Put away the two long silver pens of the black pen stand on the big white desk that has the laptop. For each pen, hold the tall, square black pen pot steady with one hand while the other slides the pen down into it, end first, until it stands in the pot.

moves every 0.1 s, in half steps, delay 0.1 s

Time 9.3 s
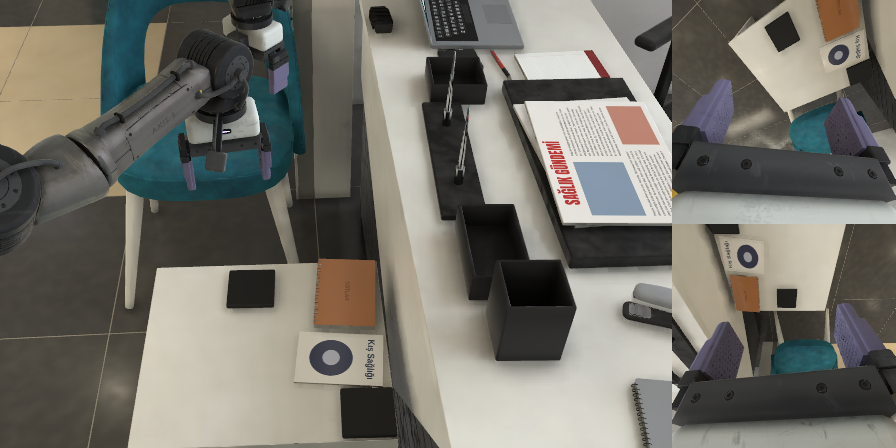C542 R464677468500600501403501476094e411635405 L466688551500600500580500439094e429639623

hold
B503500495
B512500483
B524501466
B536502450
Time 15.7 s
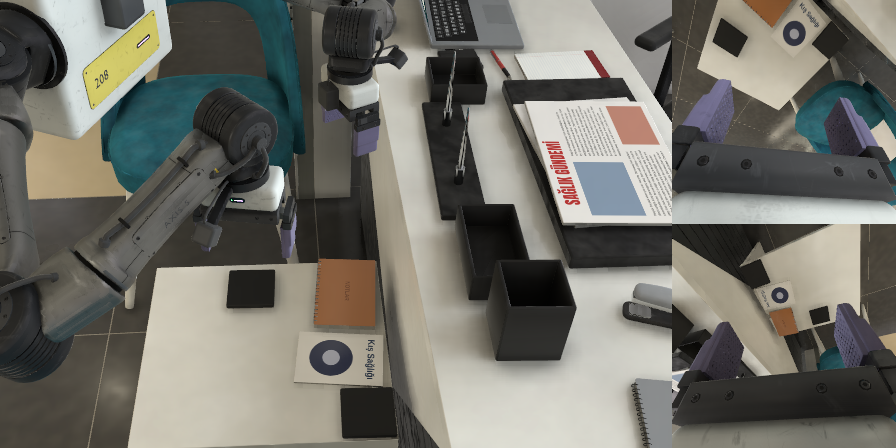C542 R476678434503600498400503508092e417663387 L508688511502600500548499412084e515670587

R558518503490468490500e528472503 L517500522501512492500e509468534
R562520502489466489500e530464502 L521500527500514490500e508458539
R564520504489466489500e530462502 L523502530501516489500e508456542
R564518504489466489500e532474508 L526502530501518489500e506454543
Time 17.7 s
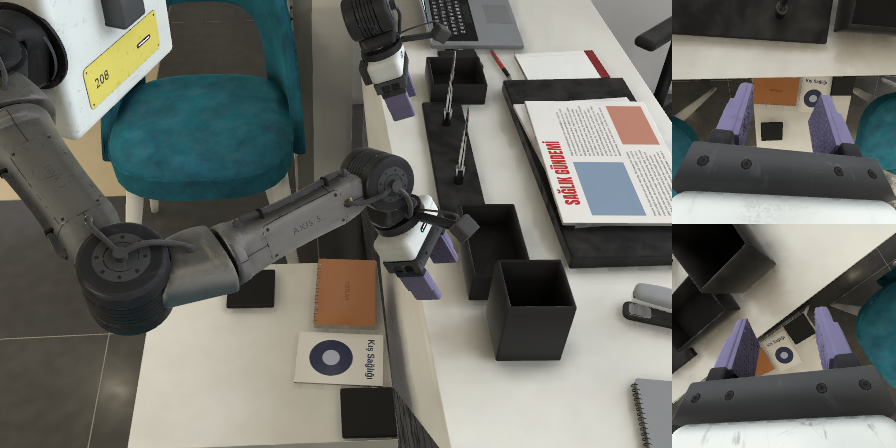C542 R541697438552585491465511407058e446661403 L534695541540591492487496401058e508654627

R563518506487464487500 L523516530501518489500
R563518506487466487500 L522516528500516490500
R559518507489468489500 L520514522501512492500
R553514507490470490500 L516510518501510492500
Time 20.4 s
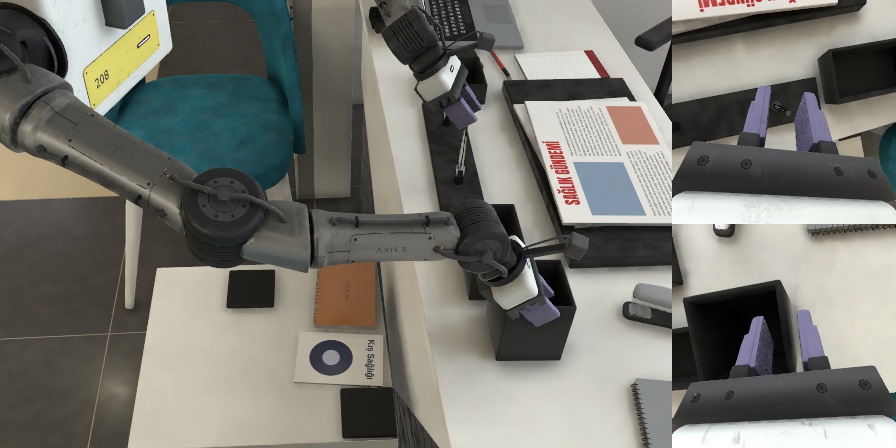C542 R578712437563578502503500400028e469665435 L563700539562575479469500405028e508659625

R504508499 L508506497
hold
R501502502
hold
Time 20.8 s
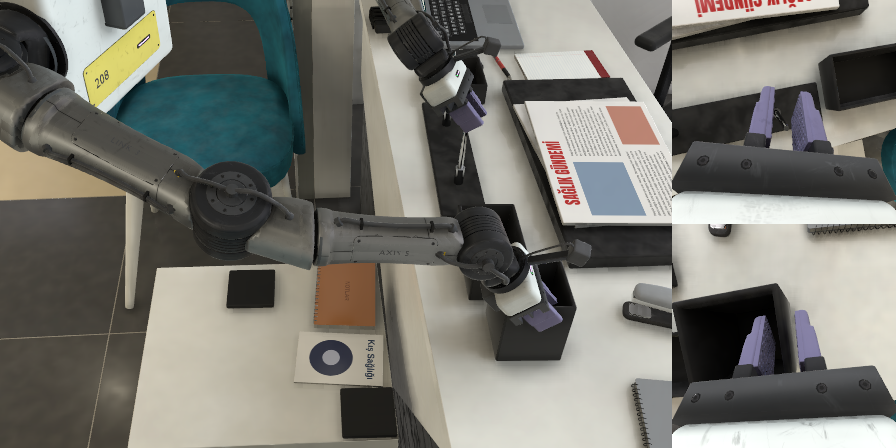C542 R579714437563578502503500400015e469665437 L564701538563575480469500405012e508660624

R500500500
hold
hold
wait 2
L500482500e502484503
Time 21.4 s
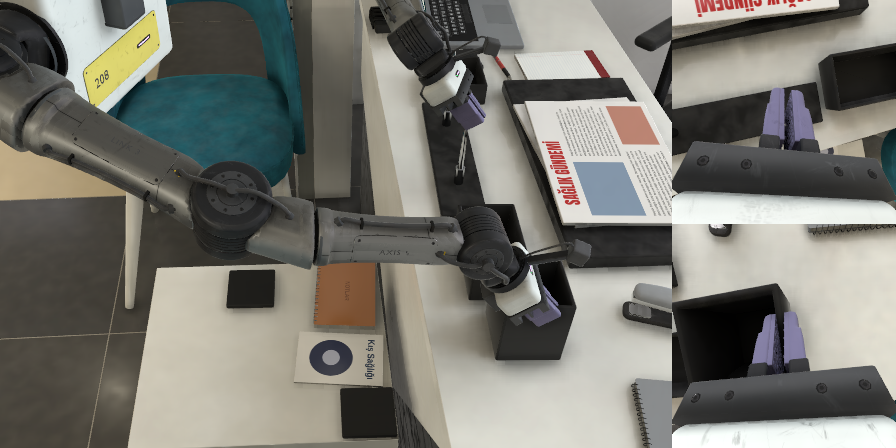C542 R579714437563578502503500400006e469666437 L564701538563575480469500405005e508660624

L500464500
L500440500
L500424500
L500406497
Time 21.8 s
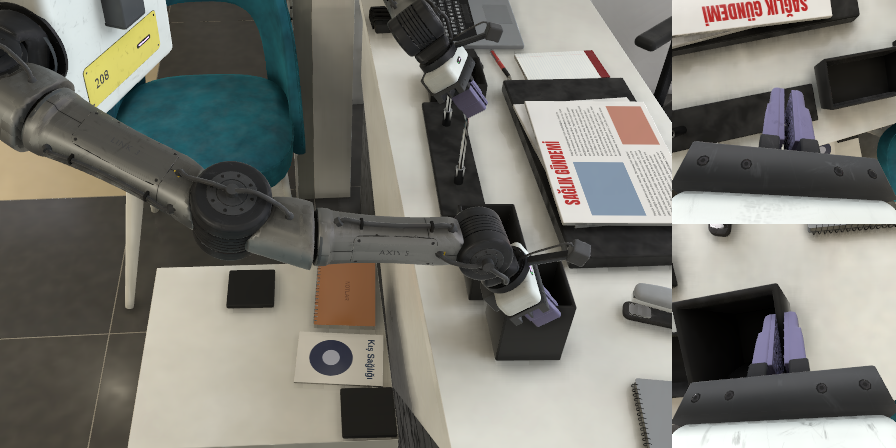C542 R579714437563578502503500400006e469666437 L564690538563575480469500405005e509654625

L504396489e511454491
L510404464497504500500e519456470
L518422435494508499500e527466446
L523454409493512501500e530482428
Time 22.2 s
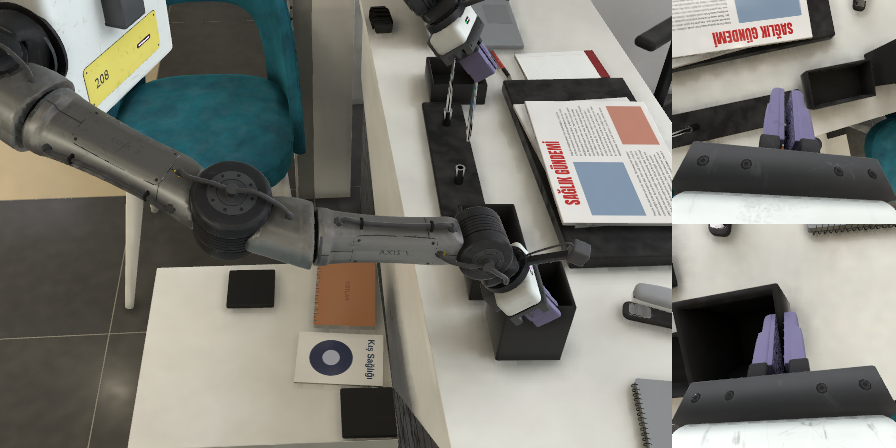C542 R579714437563578502502500400006e469665437 L566671531562575477467499406004e512646619

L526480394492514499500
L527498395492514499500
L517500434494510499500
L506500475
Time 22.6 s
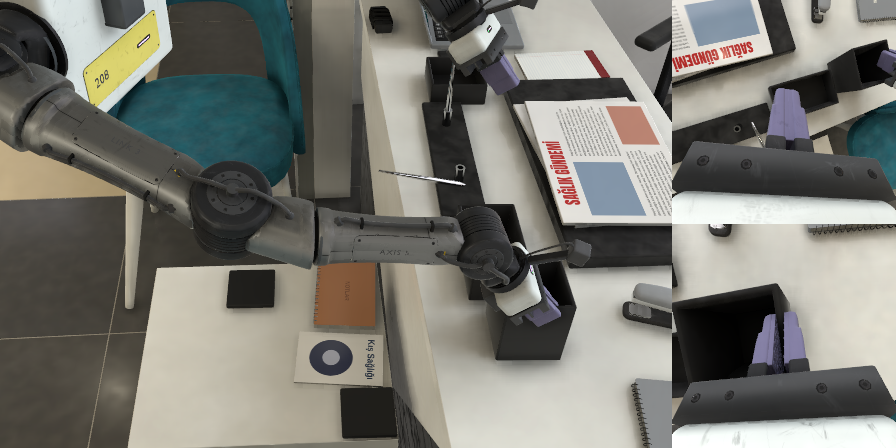C542 R579714437563578502503500400006e469665437 L571669512559574468458494409000e517646604

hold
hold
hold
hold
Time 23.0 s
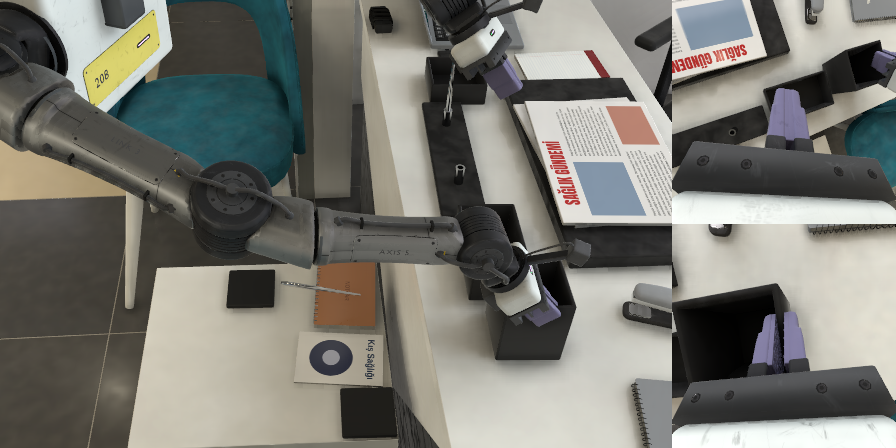C542 R579714437563578502503500400006e469665437 L571669512560573467458494409000e517646604

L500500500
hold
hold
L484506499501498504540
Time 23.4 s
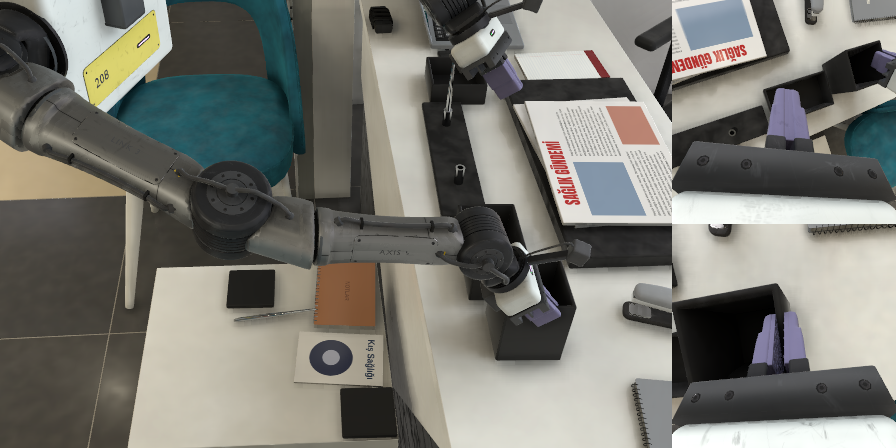C542 R579714437563578502503500400006e469665437 L571669512560573467458494409000e517646604

L464516500502496509540
L437528504502494516540
L415538505503492520540
L399544507504490525540
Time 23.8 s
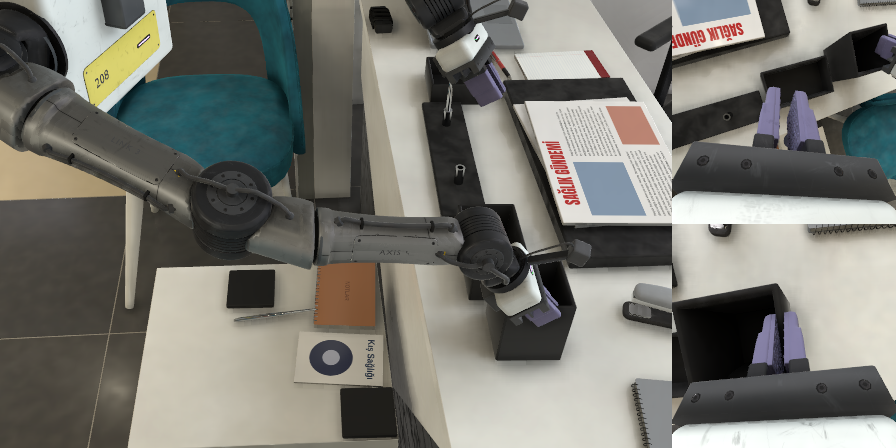C542 R579714437563578502503500400006e469665437 L559674513553579471462491408021e517648605

L392546505505490526537e498512504
L391548506505488526500
L391550506505488526500
L394556507505490529500
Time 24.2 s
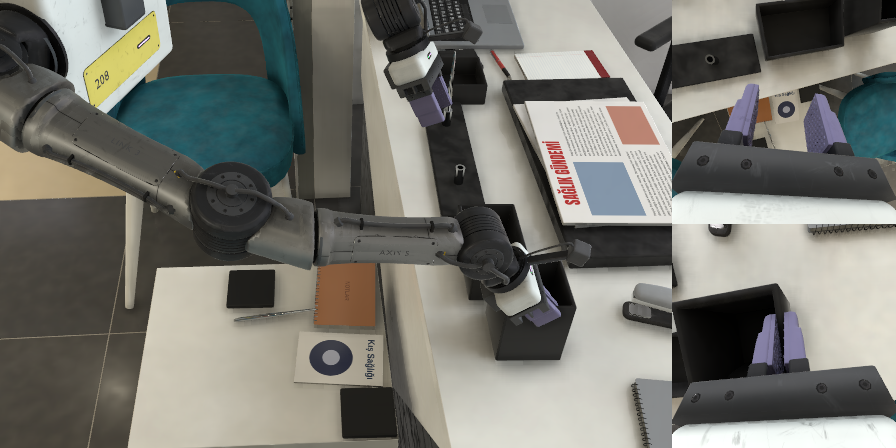C542 R579714437563578502503500400006e469666436 L537683514541588477472488405057e516652606

L395560505505490529500
L398566506505488529500e495536486
L401570503505488529500e494538489
L407576504507490528500
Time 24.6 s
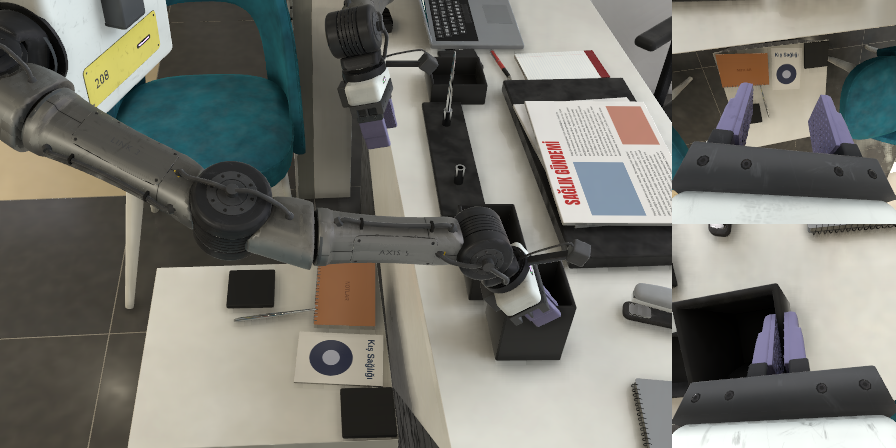C542 R579714437563578502503500400006e469665437 L517696515524596483482487403058e515660604

L412580505507490528500
L417584504504488528500
L422588505504488528500
L430594504505490526500
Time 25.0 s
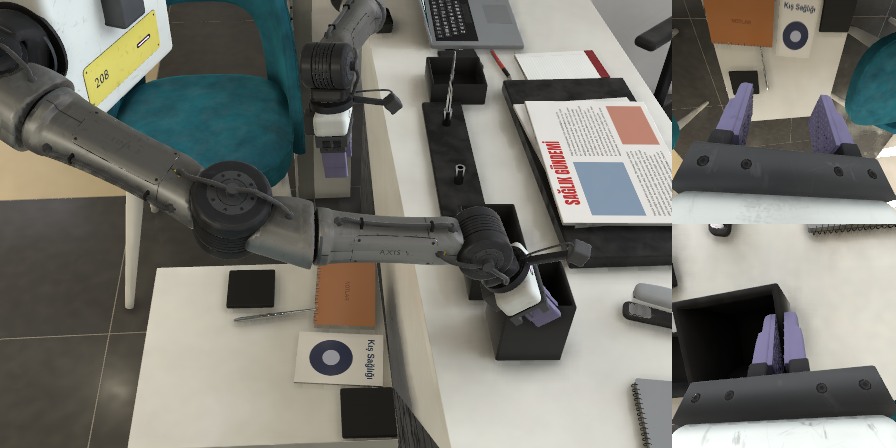C542 R579714437563578502503500400006e469665437 L499713516506599487492488401058e512672602

L436598502505490526500
L440600501504490525500e473558498
L447602503504490525500e472556499
R502500499 L454604503504490525500e467556500
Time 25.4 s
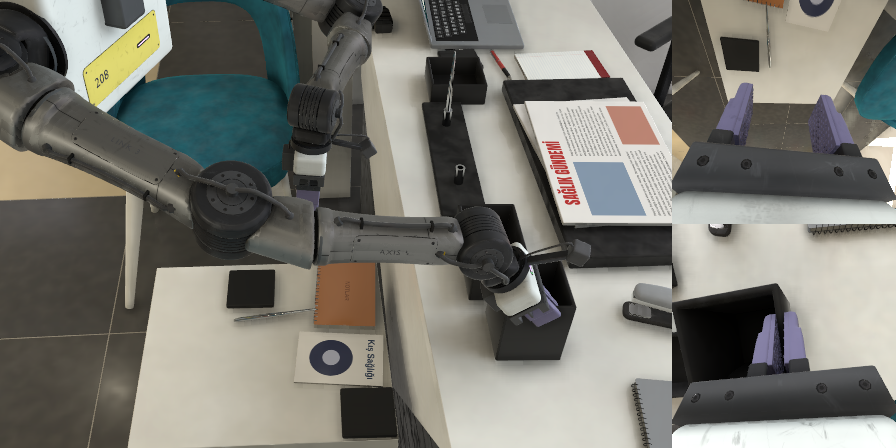C542 R579714437563578502503500400006e469665437 L487734516489599490501491400058e506684601

L457606503503490523500e466556499
L460606501503490523500
L463608501503490523500
L463606501504492522500
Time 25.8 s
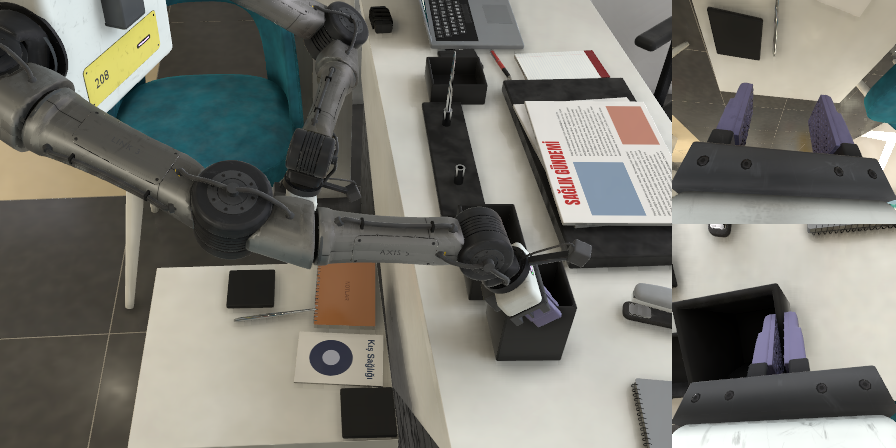C542 R579714437563578502503500400006e469665437 L479756517473596492510494401058e499696600

L463606501503492520500
L464602500503490520500
L468594502502490519500
L477572500501494514500e474528482
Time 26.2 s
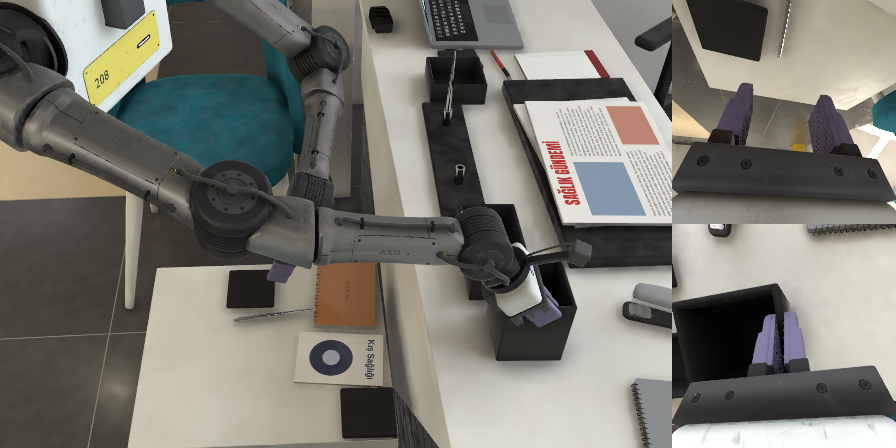C542 R579714437563578502503500400006e469665437 L471777517459591492517499401058e491706597

L484548499500496510500
R500500500 L494524499501498504500
hold
hold
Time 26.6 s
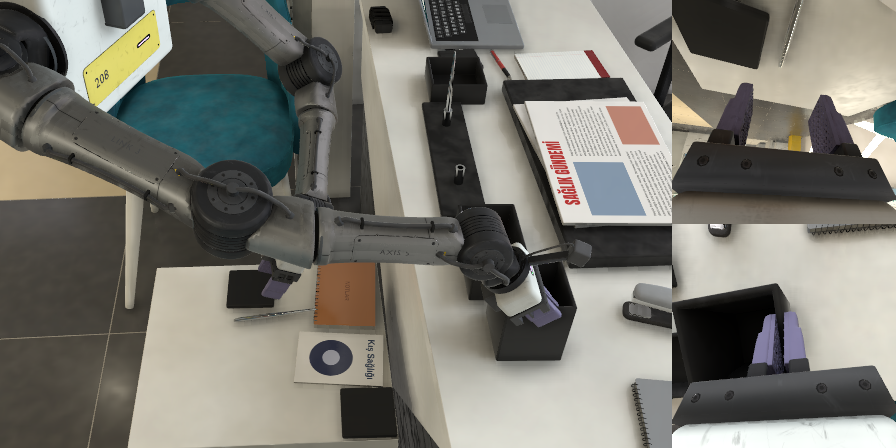C542 R579714437563578502503500400006e469665437 L469784517455589492518500402058e488709595

hold
L510510503500500503468
L521522504499502506500
L536540505499504506500
L546550504498504507500
